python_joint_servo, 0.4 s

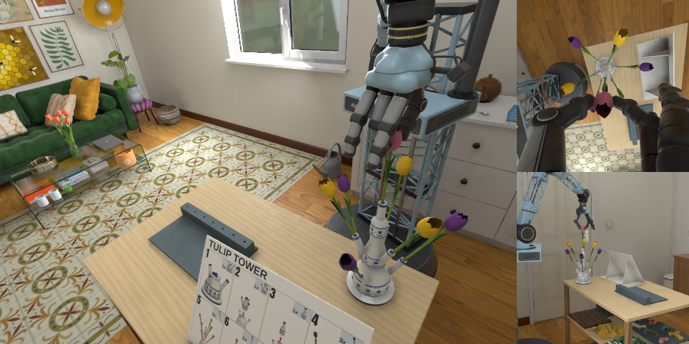R joints -25 17 17 103 -3 62 39, 524 380 494, -4 2 -100, 100 6 -4, 26, tips 0 -26 175, 30 101 174, 0 23 177, -30 95 176. Torso joints 570. Base. Camera 998 709 776, -37 -76 -54, -86 50 -11
arm.servo_j([-0.429, 0.295, 0.291, 1.794, -0.053, 1.084, 0.676])
arm.gripper.move(0.026)
arm.move_thumb(0.000, -0.026, 0.175)
arm.move_index(0.030, 0.101, 0.174)
arm.move_middle(0.000, 0.023, 0.177)
arm.move_ring(-0.030, 0.095, 0.176)
torso.move(0.570)
base.move(0.000, 0.000, 0.000)

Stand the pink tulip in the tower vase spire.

arm.servo_j([-0.429, 0.296, 0.290, 1.798, -0.053, 1.079, 0.676])
arm.gripper.move(0.029)
arm.move_thumb(0.000, -0.028, 0.175)
arm.move_middle(0.000, 0.024, 0.177)
arm.move_ring(-0.030, 0.094, 0.176)
